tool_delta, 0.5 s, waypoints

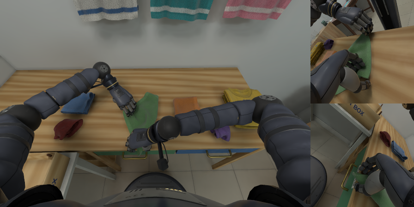R -66 557 158, -2 100 0, -100 -2 2, 37, tips 15 20 124, 21 73 125, 4 72 125, -13 72 121, -28 76 109. L -155 553 348, 5 100 -5, -74 7 67, 43, tips 15 -18 124, 21 -76 125, 4 -76 125, -13 -76 122, -28 -78 109. Base. Head 0 54. Camera 1356, 0 81 58, 100 0 0

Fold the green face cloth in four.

R500500500500500500484t500508500i500492500m500490500r500492500l500490500 L500500500500500500501t500500500i500500500m500500500r500500500l500500500
